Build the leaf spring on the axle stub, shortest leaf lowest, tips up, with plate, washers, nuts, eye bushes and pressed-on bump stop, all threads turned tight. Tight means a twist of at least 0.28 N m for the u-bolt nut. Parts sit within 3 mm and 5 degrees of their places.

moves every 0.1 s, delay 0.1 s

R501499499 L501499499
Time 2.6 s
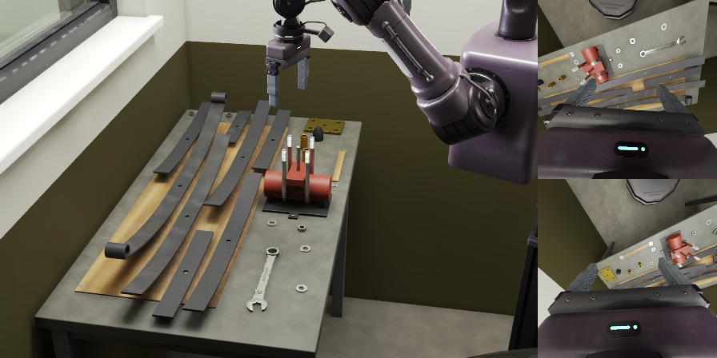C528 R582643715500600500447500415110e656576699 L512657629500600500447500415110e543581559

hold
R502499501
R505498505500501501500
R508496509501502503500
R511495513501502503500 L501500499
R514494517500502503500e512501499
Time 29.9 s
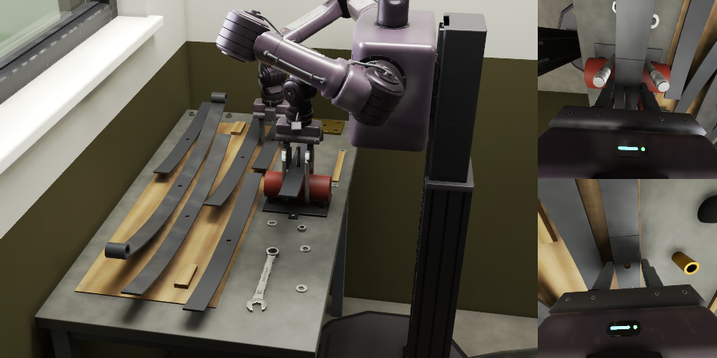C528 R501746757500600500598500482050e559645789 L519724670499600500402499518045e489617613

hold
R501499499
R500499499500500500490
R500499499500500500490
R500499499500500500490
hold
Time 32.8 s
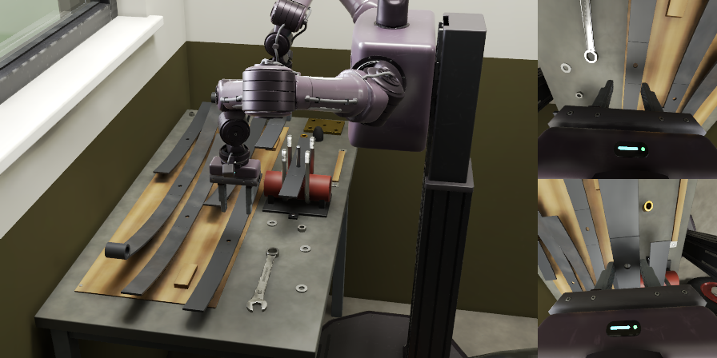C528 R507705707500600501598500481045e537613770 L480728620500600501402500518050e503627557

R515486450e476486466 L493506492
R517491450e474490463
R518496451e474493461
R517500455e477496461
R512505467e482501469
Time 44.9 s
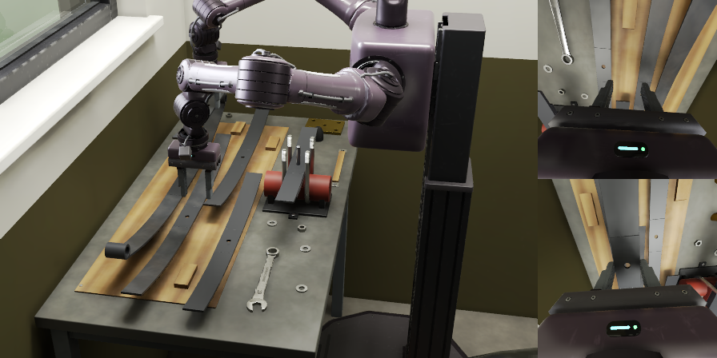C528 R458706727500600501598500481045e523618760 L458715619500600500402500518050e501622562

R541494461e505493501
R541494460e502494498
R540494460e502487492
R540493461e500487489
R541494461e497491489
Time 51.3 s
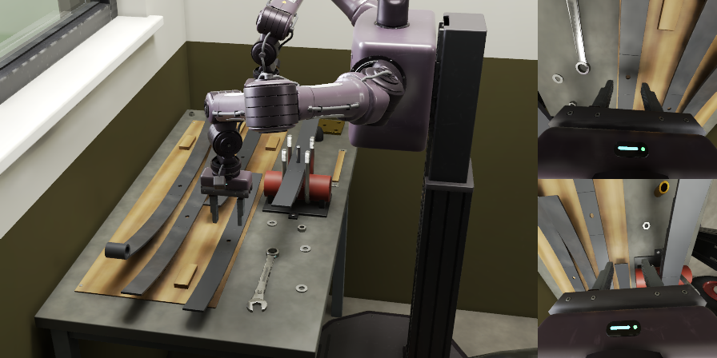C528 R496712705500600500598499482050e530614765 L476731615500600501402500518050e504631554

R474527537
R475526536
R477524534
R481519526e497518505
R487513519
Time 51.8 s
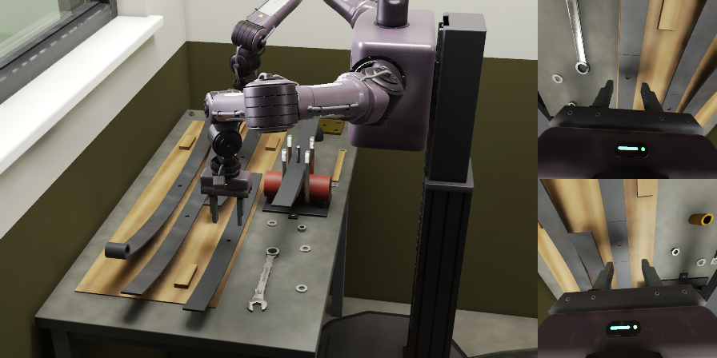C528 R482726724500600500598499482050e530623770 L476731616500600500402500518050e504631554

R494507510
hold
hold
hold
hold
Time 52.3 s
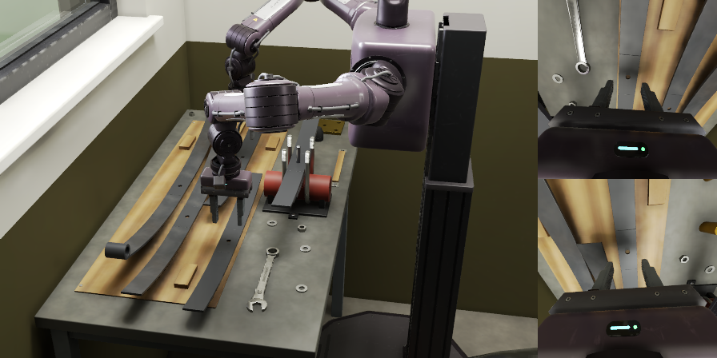C528 R479729728500600500598500482050e530627771 L476731616500600500402500518050e504631554

hold
hold
R501499499
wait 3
L501511502
L500523504e489515509
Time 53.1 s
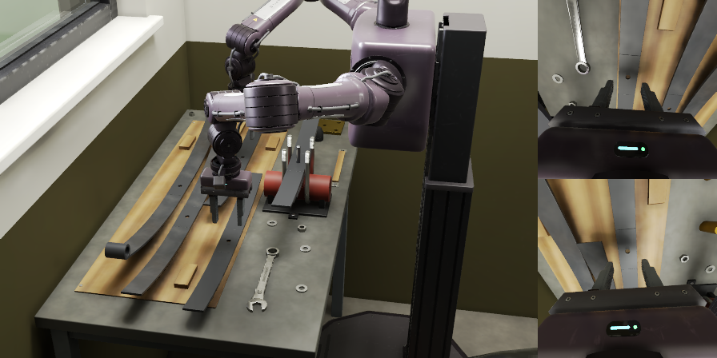C528 R479729727500600500598500482050e530627771 L476731616500600500402500518050e504631554

L501527504499500500500e489522506
R500499500 L501525502e492522504
L501520500
L501514499
L501507500
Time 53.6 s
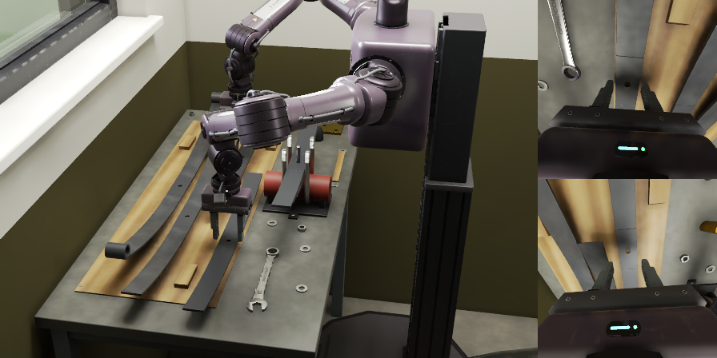C528 R479729727500600500598500482050e530627771 L476744617500600500402500518050e500640557

hold
L501499500
L501499500500500500460
L501499500500500500460
L501499500500500500460
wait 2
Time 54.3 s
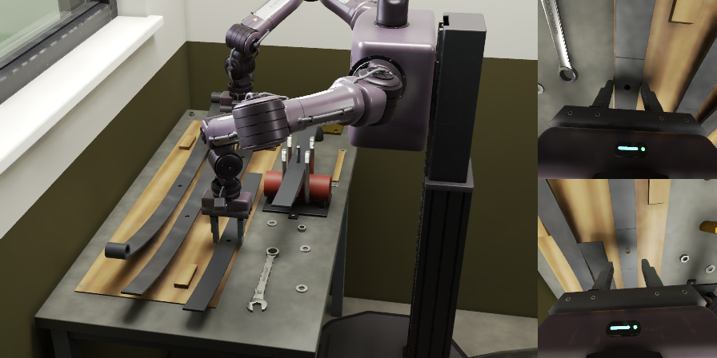C528 R479729727500600500598500482050e530627771 L476746617500600500402500518050e500641557

L501499500500500500490
L501499500500500500490
L501499500500500500490
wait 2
R501491500 L501489500
R500482500 L502478500
R500476500 L502469505
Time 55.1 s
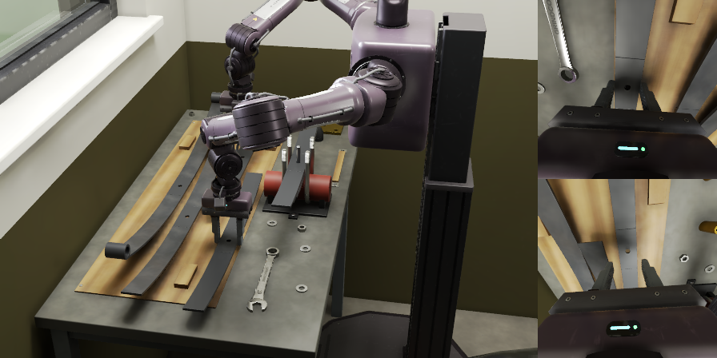C528 R479728727500600500598500482050e530626771 L476745617501600499402501518045e500640557

R500474501 L506462510
R500478501 L510460519
R500484502 L514460527e493482514
R500492502 L517462532e491475521
L519463534e491471525
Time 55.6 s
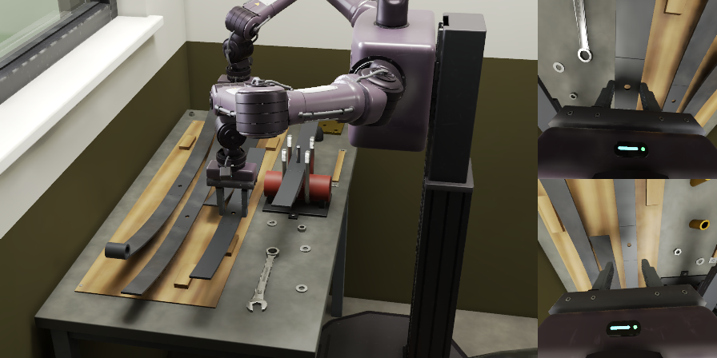C528 R478716727500600500598500482050e533622772 L480728624500600499401500517045e500633559

R502499500 L521465535e493468528
L522466535e496466530
L522466535e497472530
L523467535e499473531
L526471536e502472533
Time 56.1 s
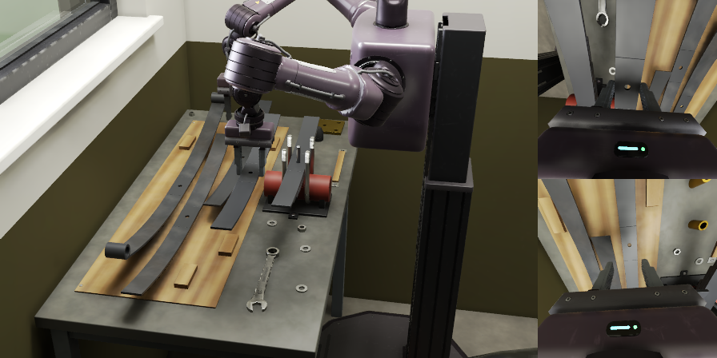C528 R478715728500600500598500482050e533622772 L490711643500600499401500517045e496617574

L530476535e502477534
L535481534e499486534
L538487532e498491535
L539492529e499494536
L537496526e499497535
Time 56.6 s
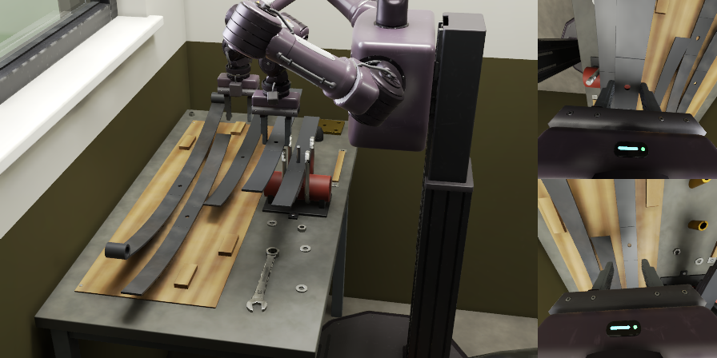C528 R478715728500600500598500482050e533622772 L506701661500600499401500517045e495607593

L528500519e499501528
L518504512e498503518
L508502505e499502508
Le501500501
hold
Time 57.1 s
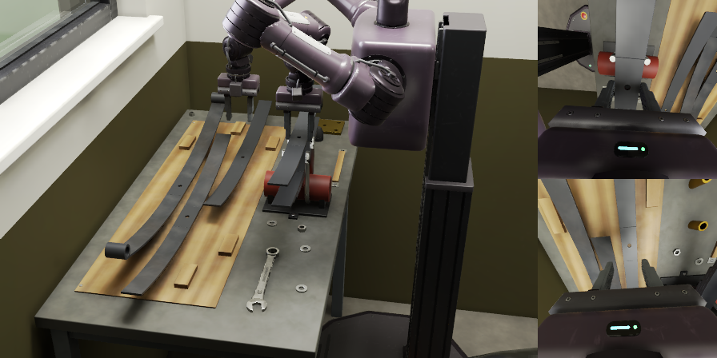C528 R478715728500600500598500482050e533622772 L519703671500600499402500518045e494607606

hold
hold
hold
hold
L501496498
hold
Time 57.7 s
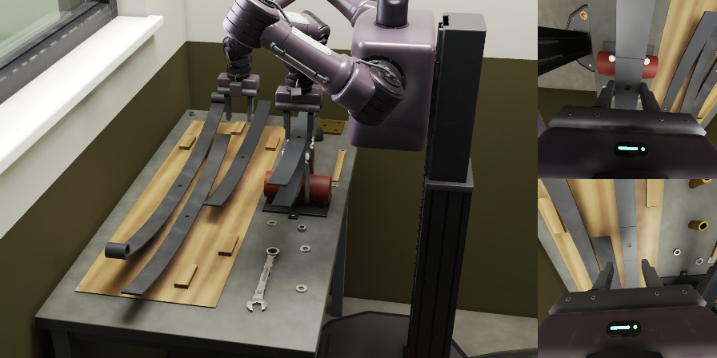C528 R478715728500600500598500482050e533622772 L519703671500600499402500518045e494607606

hold
hold
L501503499
L501509498
L501512498
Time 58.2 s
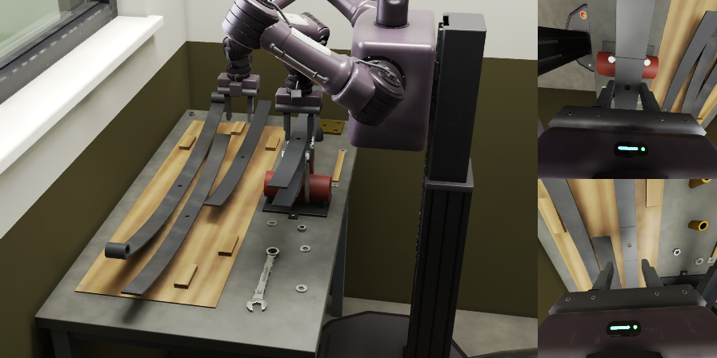C528 R478715728500600500598500482050e533622772 L519705671500600500402500518045e494607606

L501510498
L501504499
hold
hold
hold
hold
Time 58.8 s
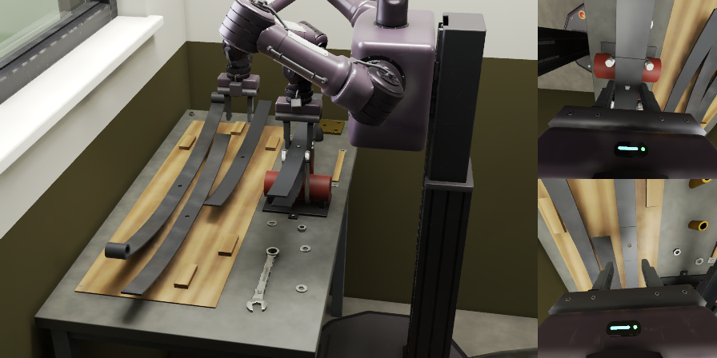C528 R478715728500600500598500482050e533622772 L519710670500600499402500518045e492610608

L501505499
L501514499e497507507
L501515498e497508507
L501511499e498507506
L501508499e499505505
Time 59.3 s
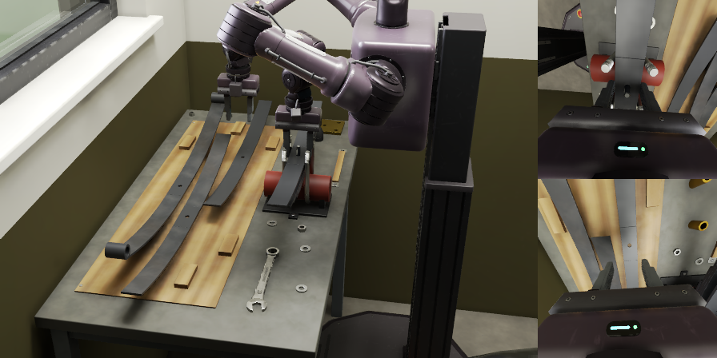C528 R478715728500600500598500482050e533622772 L518716670500600500402500518045e490613610

L502508498500500500511e499504503
L502504498
hold
hold
hold
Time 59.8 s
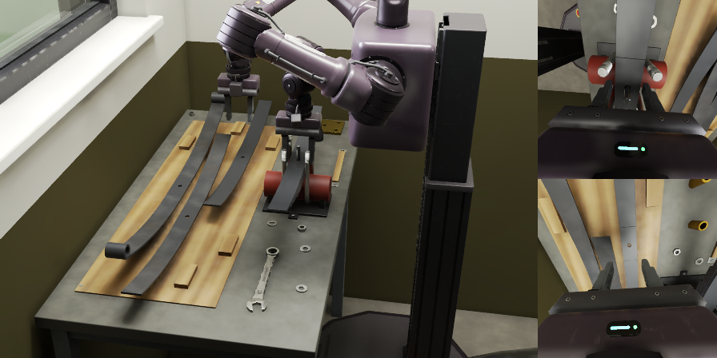C528 R478715728500600500598500482050e533622772 L519719670500600500402500518056e490615612

hold
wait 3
R501507499 L500487499
R502516498e494505498 L500473499
R503522498e493507498 L497463498
R504524498e492510498 L492460496500500500496
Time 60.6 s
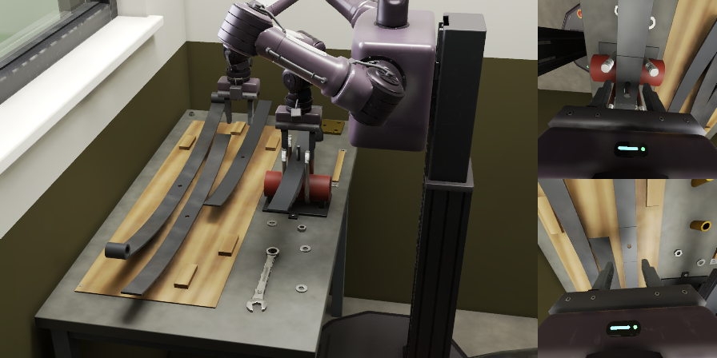C528 R478719728500600500598500482050e532623771 L518714670500600500402500518056e491612610

R503521498 L476470491
R502515499 L461485487500500500494
R500508499 L454499484
L453507483
R501499499 L455512483e499507484
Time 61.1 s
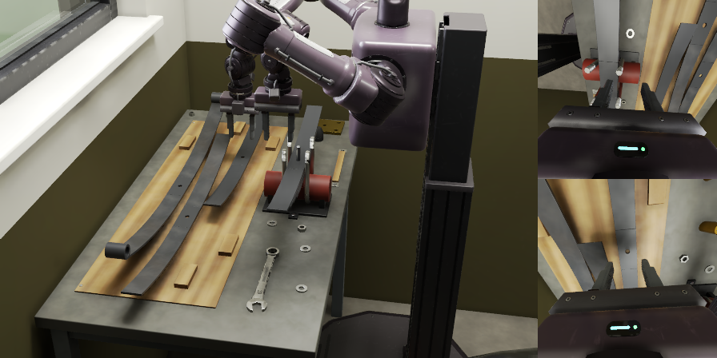C528 R479729727500600500598500482050e530627771 L503702665501600500402501518050e494607596

L458516483e498507488
L459519483e496510491
L459521482
L459522483
L460523483
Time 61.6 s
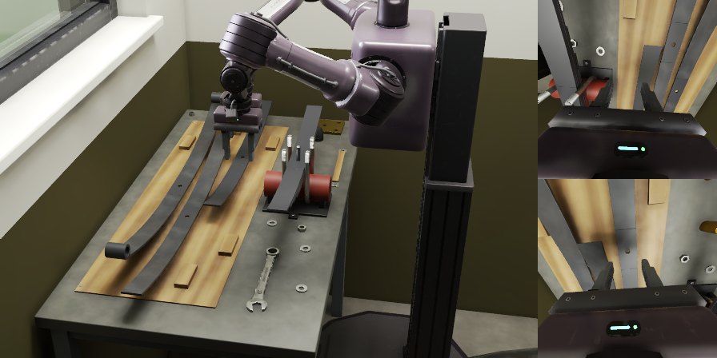C528 R479729727500600500598500482050e530627771 L479711656501600500402501518050e493613588

L461524483
L461524485
L462524486
L466523487e491522504
L473519490500499501500
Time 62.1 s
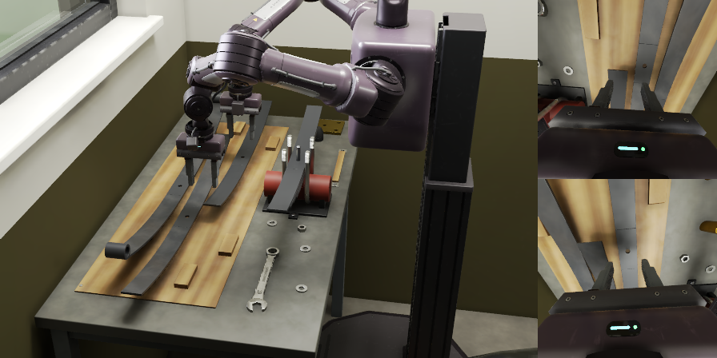C528 R479729727500600500598500482050e530627771 L457725647501600500402501518050e489621588

L481513493
L491506496
hold
hold
L501499500
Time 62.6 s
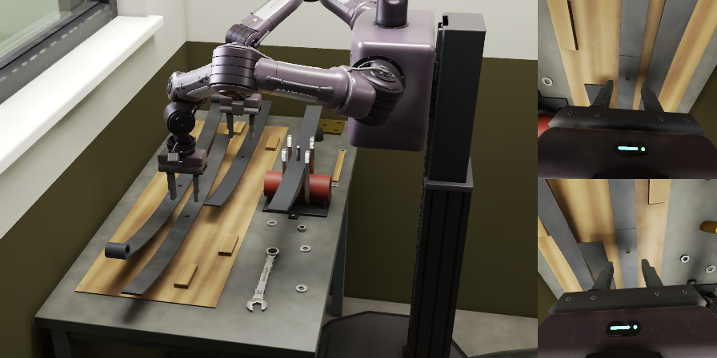C528 R479729727500600500598500482050e530627771 L448732643500600499401501517050e487627589

R501501500
R501509500
R502518501
R502523501
R501523501
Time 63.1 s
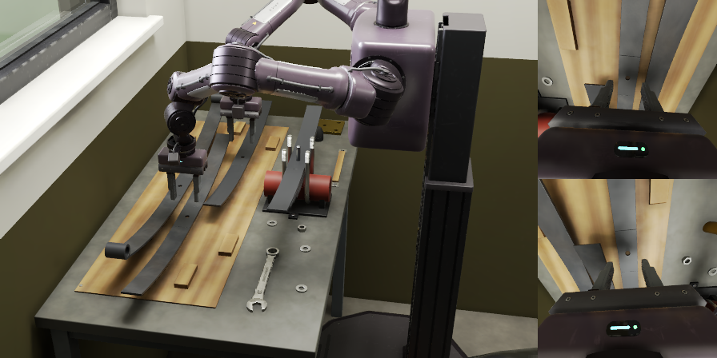C528 R479733728500600500598500482050e529629771 L448732643500600500401500517050e487627589

R501522500
R501520499e494518499
R501515499e496516500
R501510500
R501505500
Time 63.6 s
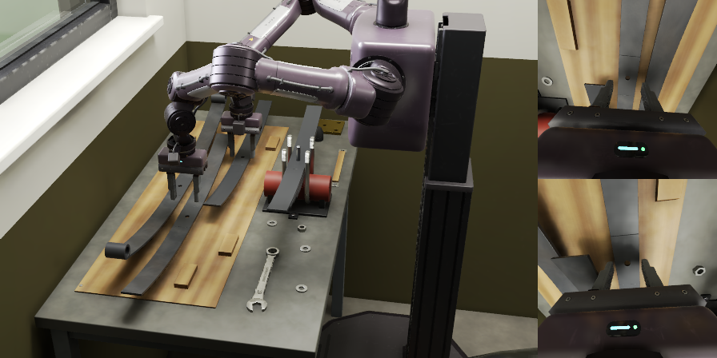C528 R479745728500600500598500482050e526637771 L448732643500600500401500517050e487627589

hold
hold
R501498499500500500460
R501499499500500500460
R501499499500500500460
